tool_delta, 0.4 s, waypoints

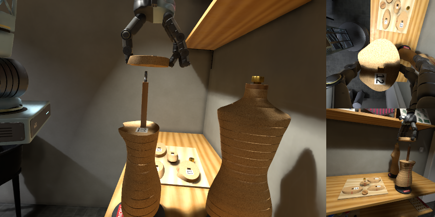R -36 -53 526, 0 100 1, 100 0 4, 97, tips 0 -64 176, 30 95 176, 0 57 178, -30 95 176. Camera 449, 1 17 98, 100 -7 0

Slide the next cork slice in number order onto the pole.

R473487499501499500485t500532497i500500500m500455491r500500500
